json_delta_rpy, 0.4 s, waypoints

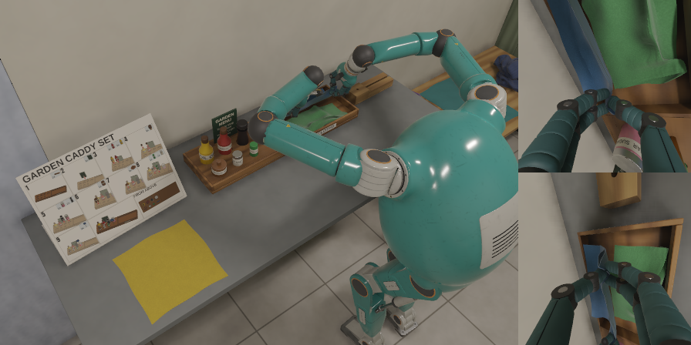R 573 -93 927, 47 1 -88, -88 8 -47, 0, tips 0 -5 145, 12 8 146, -12 7 148. L 594 102 917, 47 -1 -88, -80 42 -43, 0, tips 0 12 145, 12 -1 147, -12 1 145. Base. Camera -451 974 2074, 55 -39 -74, -58 -81 0

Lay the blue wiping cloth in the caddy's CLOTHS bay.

{"right": {"position": {"x": -16.1, "y": 0.1, "z": -1.8}, "rotation": {"roll": -0.1, "pitch": 0.7, "yaw": 0.0}, "thumb": {"thumb_x": 0.0, "thumb_y": 19.5, "thumb_z": -10.8}, "index": {"index_x": 0.0, "index_y": -13.0, "index_z": -5.9}, "middle": {"middle_x": 0.0, "middle_y": -18.1, "middle_z": -8.8}}, "left": {"position": {"x": -19.0, "y": 0.7, "z": -2.5}, "rotation": {"roll": 0.1, "pitch": 0.8, "yaw": 0.3}, "thumb": {"thumb_x": 0.0, "thumb_y": -18.4, "thumb_z": -9.0}, "index": {"index_x": 0.0, "index_y": 14.9, "index_z": -8.1}, "middle": {"middle_x": 0.0, "middle_y": 11.9, "middle_z": -6.2}}, "base": {"forward": -0.1, "left": 0.1, "turn_left": 0.0}}
